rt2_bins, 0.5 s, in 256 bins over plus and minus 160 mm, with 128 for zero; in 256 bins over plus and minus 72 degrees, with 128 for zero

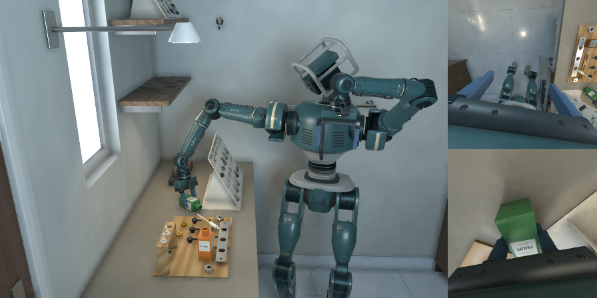R 213 -590 828, 11 24 -97, -91 40 0, 49. L 411 68 1261, 0 0 -100, 0 -100 0, 110. Base. Camera 1693 108 1683, -89 -31 -34, -33 94 -1

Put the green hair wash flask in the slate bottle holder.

0 137 117 139 128 128 162 164 128 128 128 128 128 128 0 128 128 128
